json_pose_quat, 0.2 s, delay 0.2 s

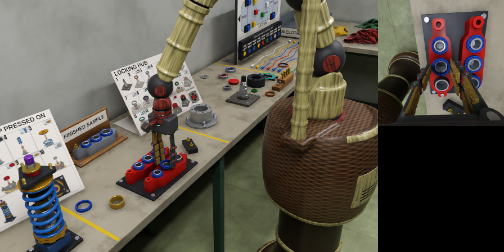R 332 437 76, 0 1 -100, 97 25 1, 46. Base. Camera -576 1043 799, 69 -54 -48, -64 -77 -5
{"arm": {"position": [0.332, 0.437, 0.076], "rotation": [0.002, -0.612, -0.791, -0.006], "gripper": 0.046}, "base": [0.000, 0.000, 0.000]}

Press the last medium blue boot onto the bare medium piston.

{"arm": {"position": [0.331, 0.438, 0.073], "rotation": [0.001, -0.612, -0.791, -0.006], "gripper": 0.040}}
